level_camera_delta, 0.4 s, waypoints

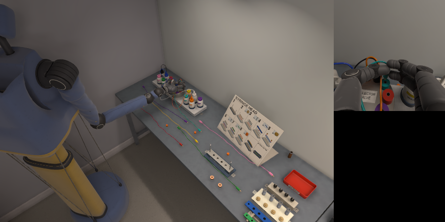R 9 1255 1592, 78 21 59, 62 -8 -78, 0, tips 0 -10 159, 15 3 160, -15 9 162. Base. Camera 1402, -7 70 71, 99 10 0

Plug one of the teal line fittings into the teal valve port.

R501502501489499502500t500510494i500491495m500490493 B500500500
